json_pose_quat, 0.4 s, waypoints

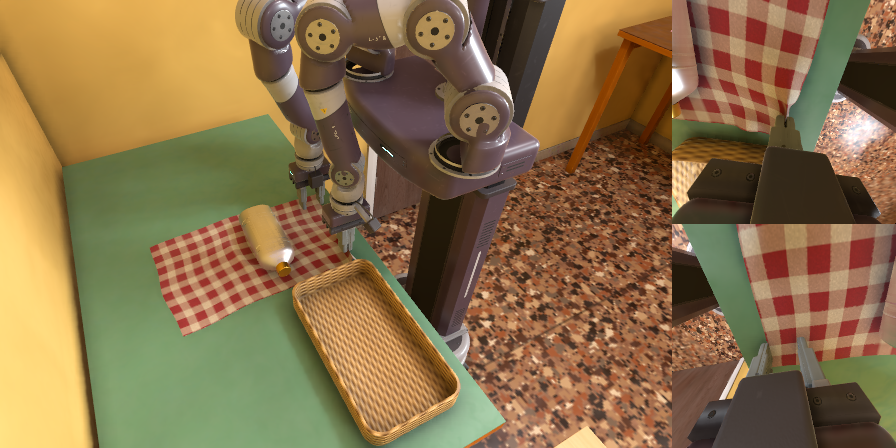R 239 -133 14, 0 -1 -100, 100 1 0, 38. L 238 64 36, 0 0 -100, -100 0 0, 2. Base. Camera 563 692 799, -31 -64 -70, -90 43 0
{"right": {"position": [0.239, -0.133, 0.014], "rotation": [0.002, 0.703, 0.711, -0.002], "gripper": 0.038}, "left": {"position": [0.238, 0.064, 0.036], "rotation": [0.001, 0.709, -0.705, 0.002], "gripper": 0.002}, "base": [0.000, 0.000, 0.000]}

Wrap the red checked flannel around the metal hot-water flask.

{"right": {"position": [0.241, -0.132, 0.011], "rotation": [0.000, 0.703, 0.711, 0.000], "gripper": 0.026}, "left": {"rotation": [0.001, 0.709, -0.705, 0.001]}}
